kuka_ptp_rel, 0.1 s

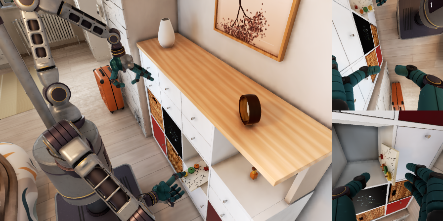R joints 68 98 11 99 114 64 -43, 576 -224 444, 92 24 -31, -31 -7 -95, 123, tips 0 -77 232, 37 75 235, 0 75 235, -37 75 234. L joints 14 0 13 131 -26 48 7, 462 279 1027, 7 -1 -100, -99 14 -7, 44, tips 0 37 208, 37 -164 207, 0 -35 211, -37 -164 207. Torso joints 24. Camera 205 -1015 1834, 29 72 -64, 90 -43 -7

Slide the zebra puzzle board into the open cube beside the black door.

R: PTP_REL {A1 -0.04, A2 0.52, A3 1.70, A4 2.45, A5 5.44, A6 1.68, A7 -4.88}
R: GRIP(124.5)
